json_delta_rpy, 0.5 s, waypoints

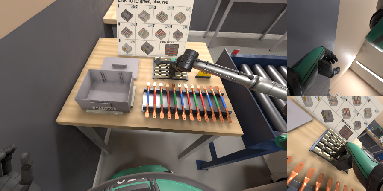R 555 -242 22, 7 -2 -100, 97 -22 8, 0, tips 15 39 124, 17 56 125, 6 44 71, -10 40 63, -21 39 57. L 205 245 193, 65 -45 61, -16 -87 -46, 21, tips 15 -29 124, 21 -64 126, 4 -65 125, -12 -65 122, -28 -67 110. Base. Head -10 49. Camera 114 -13 481, 58 -11 -81, -17 -99 1

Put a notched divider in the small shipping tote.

{"right": {"position": {"x": -0.3, "y": -0.1, "z": 9.4}, "rotation": {"roll": 0.0, "pitch": -0.2, "yaw": -0.1}, "thumb": {"thumb_x": 0.6, "thumb_y": 8.6, "thumb_z": -3.0}, "index": {"index_x": 0.9, "index_y": -8.0, "index_z": -3.0}, "middle": {"middle_x": 0.0, "middle_y": 0.1, "middle_z": -6.0}, "ring": {"ring_x": 0.1, "ring_y": 0.3, "ring_z": -5.2}, "little": {"little_x": 0.2, "little_y": 0.0, "little_z": -3.0}}, "left": {"position": {"x": 0.0, "y": 0.2, "z": 0.0}, "thumb": {"thumb_x": 0.1, "thumb_y": 0.0, "thumb_z": 0.0}, "little": {"little_x": 0.0, "little_y": 0.1, "little_z": 0.0}}}
